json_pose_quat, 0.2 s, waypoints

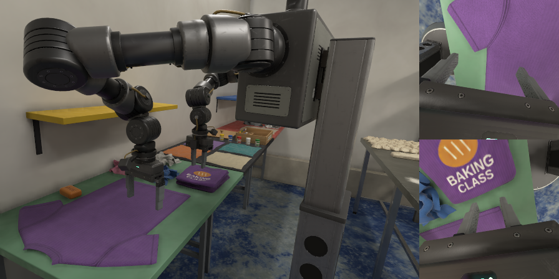R 395 -39 122, 0 0 -100, -100 0 0, 40. L 333 322 121, 0 0 -100, 100 0 0, 110. Base. Camera -170 779 467, 52 -82 -23, -84 -54 6
{"right": {"position": [0.395, -0.039, 0.122], "rotation": [0.000, 0.708, -0.706, 0.002], "gripper": 0.040}, "left": {"position": [0.333, 0.322, 0.121], "rotation": [0.000, -0.706, -0.708, -0.001], "gripper": 0.110}, "base": [0.000, 0.000, 0.000]}

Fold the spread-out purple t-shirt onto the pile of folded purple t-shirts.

{"right": {"position": [0.395, -0.041, 0.121]}, "left": {"position": [0.333, 0.321, 0.121], "rotation": [0.000, -0.706, -0.708, -0.002]}, "base": [0.000, 0.000, 0.134]}
